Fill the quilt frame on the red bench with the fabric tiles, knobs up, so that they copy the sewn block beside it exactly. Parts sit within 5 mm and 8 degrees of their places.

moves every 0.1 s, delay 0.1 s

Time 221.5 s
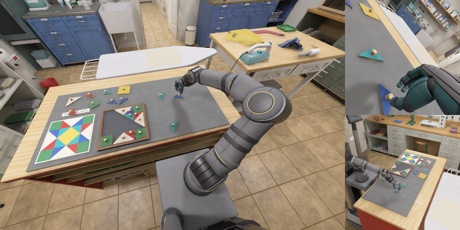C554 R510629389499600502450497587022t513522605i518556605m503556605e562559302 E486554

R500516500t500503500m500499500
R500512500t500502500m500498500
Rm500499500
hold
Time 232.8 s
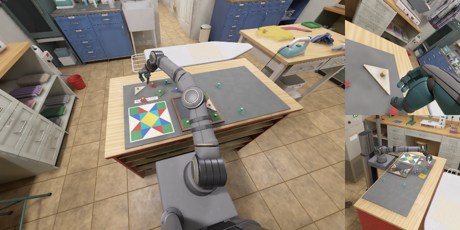C555 R453628408498600501414498551021t513522604i518556605m503556605e523589332 E486554

B499533499
B499524500
B500515500
hold
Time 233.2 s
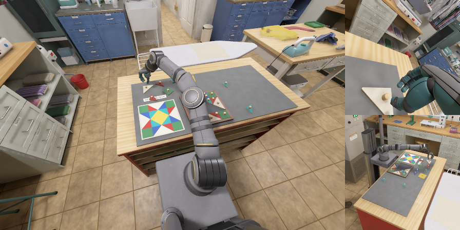C555 R453627407498600501414498551021t513522604i518556605m503556605e522589330 E486554

hold
hold
hold
hold
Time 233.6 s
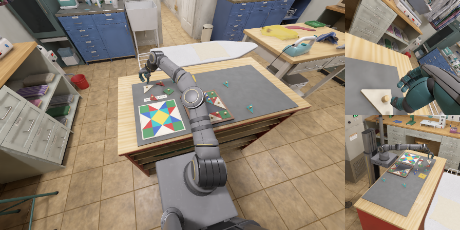C554 R456625407498600501414498551021t513522604i518556605m503556605e523586330 E486554

hold
R501501500
R502509498
R502518496500499500500
R502523496
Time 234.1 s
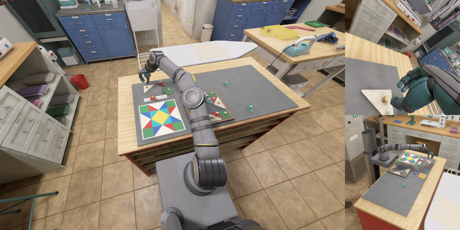C554 R456626407498600501414498551021t513522604i518556605m503556605e524586330 E486554

R502522497t500502500i500499500m500498500
R501517499t500501500i500500501m501500500
R501512500t500501500i500500501m501500500
Rt500499500m500500501
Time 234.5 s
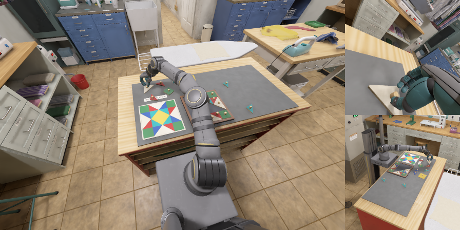C554 R457632406498600501414498551020t513523604i518556605m503555605e527587331 E486554

Rt500501500i500499499m499499500
Ri500498499
Ri500497499
Ri500499500m500498500
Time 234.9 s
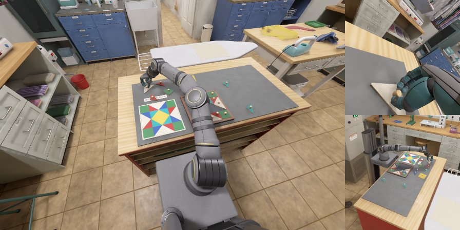C554 R457634406498600501414498550018t513524604i518554605m503555605e527588331 E486554

Rt500503500i500497500m500495500
Ri500497500
Rt499503500i500496500m500495500
Rt499503500i500496500m500495500
Rt500503500i500496500m500495500
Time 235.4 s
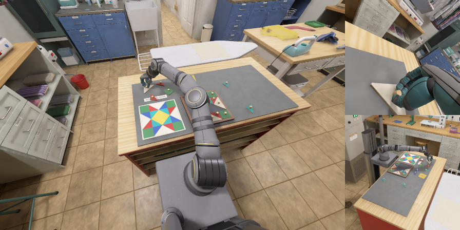C554 R457634406498600501414498550010t513527604i518551605m503549605e527588331 E486554

Rt500501500i500496500m500495500
Ri501500500m500499500
Ri500500499
R501498500t500502500
R501490500t500503499i500499500m501499499
R501481500
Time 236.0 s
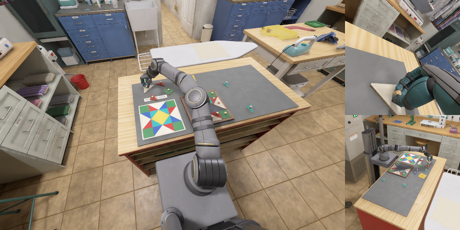C554 R457634406498600501414498550008t513527604i518549605m503547606e527588331 E486554

R503474498500502500500i500499500
R506472496500505500500t500502500m500498499
R511477492500510500500
R517484489500514501500
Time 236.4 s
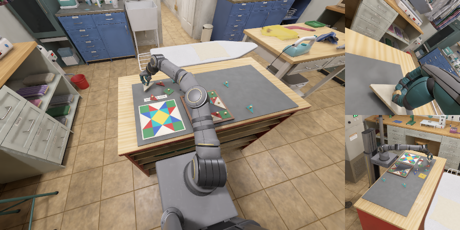C554 R458628406498600501415498552008t513528604i518549605m504547606e527585330 E486554

R523491486500519501500
R527495483500522500500
R529498481500525500500
R530499480500526500500e514460468
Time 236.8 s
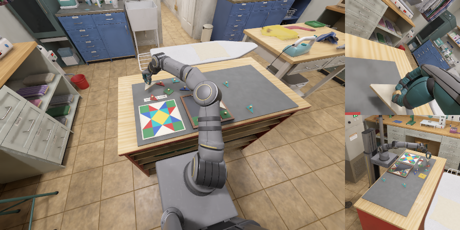C554 R463624402498600502425497566008t513528605i518549605m503547606e534574325 E486554

R531499481500526500500e508462466
R531499481499526500500
R530499481499526500500
R530499481499526500500
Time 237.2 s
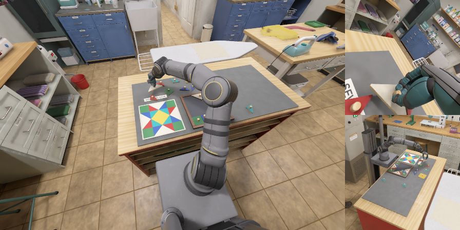C554 R472623396499600503446497584008t513528605i518549605m503547606e538562314 E486554

R530499481500526500500
R530499481500526500500
R530499481500526500500
R530499481499526500500
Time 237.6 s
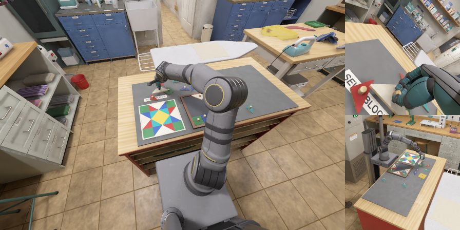C554 R482623390499600503472497596008t513528605i518549605m503547606e535553303 E486554

R530500481499526500500
R531500481499526500500
R530500481500526500500
R530500482500526499500
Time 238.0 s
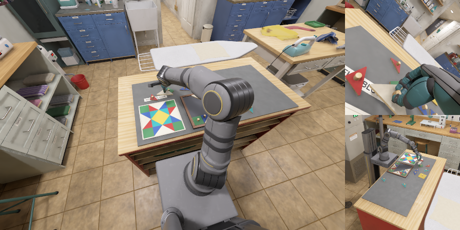C554 R491623384500600502500498600008t513528605i518549605m503547606e532548294 E486554

R530500482500526499500
R530500482500527499500
R530500481500526500500
R530501481500526500500
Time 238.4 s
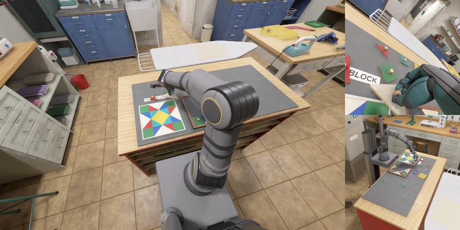C555 R502622380501600503527497596008t513528605i518549605m503547606e532544290 E486554

R530501481500526500500
R530501482499526500500
R530501482499526500500
R530501482499526500500
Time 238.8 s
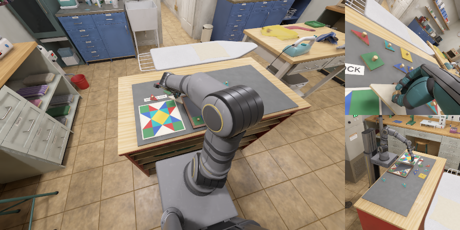C555 R511622374501600503553497585008t513528605i518549605m503547606e531543285 E486554

R531501481500526499500
R531502481500526499500
R530502481500526500500
R530502482500526500500
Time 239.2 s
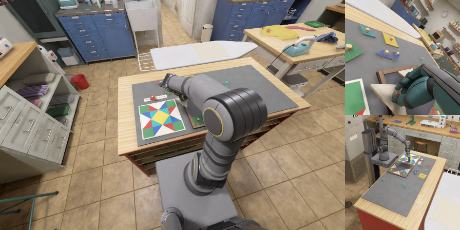C555 R521622368502600502574497567008t513528605i518549605m503547606e531543283 E486554

R528501483499525500500
R526501485499523500500
R521501487499519500500
R517501490500514500500
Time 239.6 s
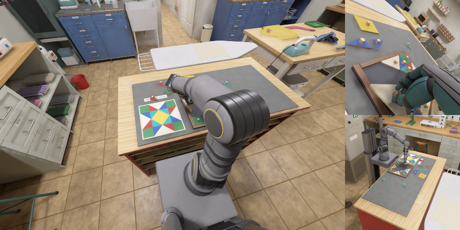C555 R529623362502600501590498544008t513528605i518549605m503547606e531542282 E486554

R511501494500509500500
hold
hold
hold
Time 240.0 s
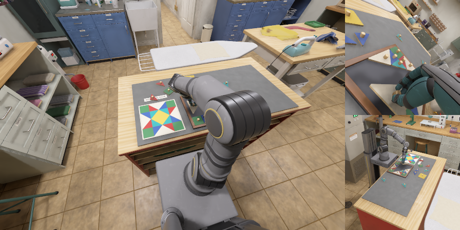C555 R534623360502600501595498533008t513528605i518549605m503547606e532542282 E486554

hold
R500506500501501501500
R500512499502501503500
R500516499
R500517499502501502500
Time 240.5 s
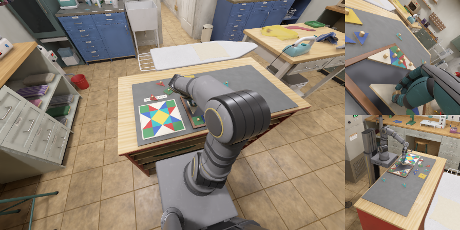C555 R534625360501600502595498532008t513528605i518549605m503547606e532542282 E486554

R498513500
R497510500
R496506500
Rm500499500
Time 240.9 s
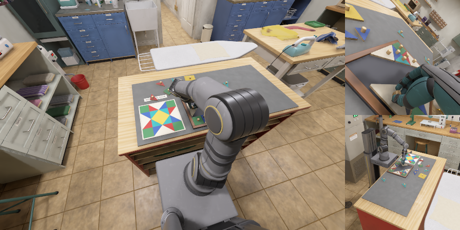C555 R533629359500600503595499531008t513528605i518549605m503547606e532543283 E486554

R498502500t500501500
Rt500499500i500501500m500501500
Rt500498500i500502500
Rt500498500i500503500m500502500
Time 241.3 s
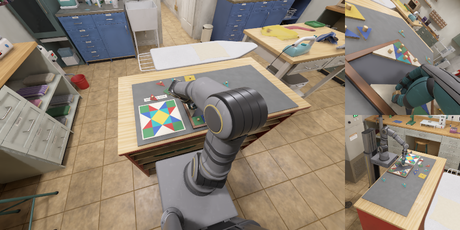C555 R532630359500600504595499531008t513527605i518549605m503547606e532543284 E486554

Rt500497500i500503500m500503500
Rt500495500i500505500m500508500
Rt500497499
hold
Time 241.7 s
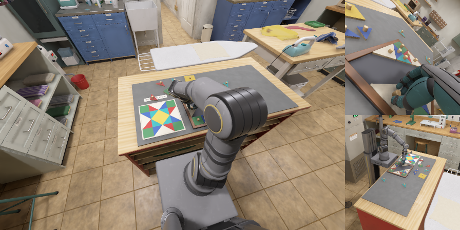C555 R532630359500600504595499531016t513524605i518553605m503551606e532543284 E486554

hold
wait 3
R501494500
R500488501
R498484504500498500500
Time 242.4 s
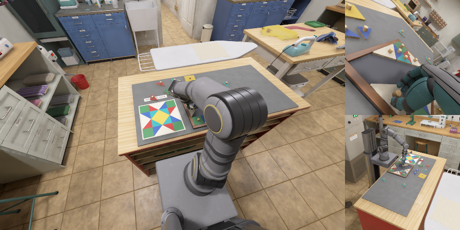C555 R532630359500600503595499531021t513523604i518556605m503556606e532543284 E486554

R494484509500495500500
R487487517500490500500
R480491524499486499500
R473494532499481499500
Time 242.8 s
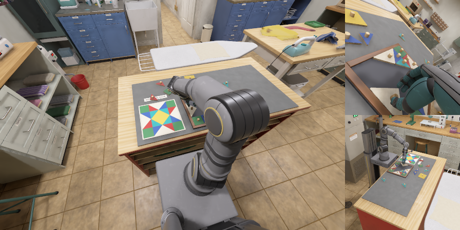C555 R531625361500600504594499535021t513523604i518556605m503556606e532543283 E486554

R468495538500478499500
R465496541500475499500e503508528
R464497542500474499500
R463499542500474499500
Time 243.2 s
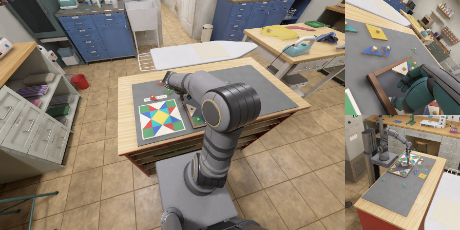C555 R522624372500600503584498554021t513523604i518556605m503556606e532544290 E486554

R464500543500475500500
R463502543500474500500
R464503543500475499500
R466504540501476499500
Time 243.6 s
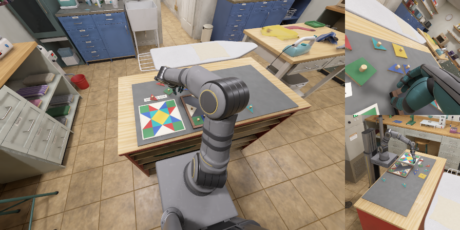C555 R510623385501600502566498575021t513523604i518556605m503556606e532548300 E486554

R469504536501478499500
R474503530501481500500
R480503523500485500500
R488501515
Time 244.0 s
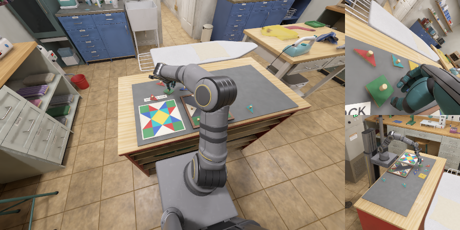C554 R498626395501600502546498589021t513523604i518556605m503556606e529555307 E486554

R494501508
R498500503
hold
hold
